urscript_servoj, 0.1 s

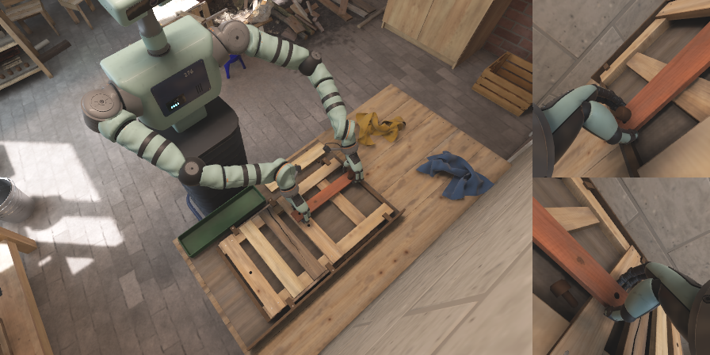R joints 70 -3 -75 46 51 -79 99, 541 90 70, -1 -8 -100, 100 -4 0, 39, tips 13 14 104, 20 65 105, 5 65 105. L joints 36 55 -47 76 64 -44 40, 552 354 51, 0 -8 -100, -100 4 0, 39, tips 12 -13 105, 20 -65 105, 5 -65 105. Torso joints 336. Base. Camera 823 -211 1085, -41 27 -87, 64 76 -7
servoj([1.2173, -0.0535, -1.3167, 0.8027, 0.8915, -1.3810, 1.7266]) # right
rq_move(131) # right
set_thumb([0.013, 0.014, 0.104]) # right
set_index([0.020, 0.065, 0.105]) # right
set_middle([0.005, 0.065, 0.105]) # right
servoj([0.6221, 0.9647, -0.8189, 1.3244, 1.1214, -0.7676, 0.7007]) # left
rq_move(131) # left
set_thumb([0.012, -0.013, 0.105]) # left
set_index([0.020, -0.065, 0.105]) # left
set_middle([0.005, -0.065, 0.105]) # left
set_torso([0.336])
set_base([0.000, 0.000, 0.0000])

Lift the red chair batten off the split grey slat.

servoj([1.2321, -0.0580, -1.3547, 0.7821, 0.9152, -1.3518, 1.7296]) # right
rq_move(177) # right
set_thumb([0.014, 0.028, 0.102]) # right
set_index([0.020, 0.058, 0.104]) # right
set_middle([0.005, 0.059, 0.103]) # right
servoj([0.6204, 0.9586, -0.8210, 1.3165, 1.1170, -0.7608, 0.6953]) # left
rq_move(177) # left
set_thumb([0.014, -0.027, 0.103]) # left
set_index([0.019, -0.057, 0.104]) # left
set_middle([0.005, -0.058, 0.104]) # left
set_base([0.000, 0.000, 0.0001])
